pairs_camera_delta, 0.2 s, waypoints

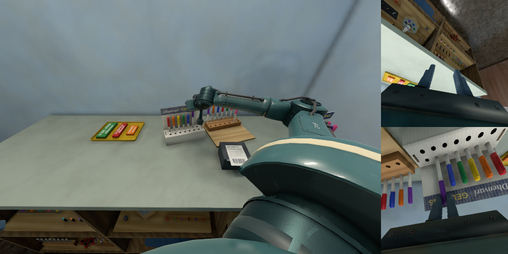R 13 -95 677, -23 8 97, -96 16 -24, 12. L -468 236 280, -21 52 83, -86 29 -41, 46. Base. Head -40 36. Camera 494, 0 -81 -58

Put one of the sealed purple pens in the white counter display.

R: position x=+0 y=+17 z=+12 rotation rx=+0.1 ry=+0.0 rz=+0.0 grip=-3 | base forward=+0 left=+0 turn_left=+0.0
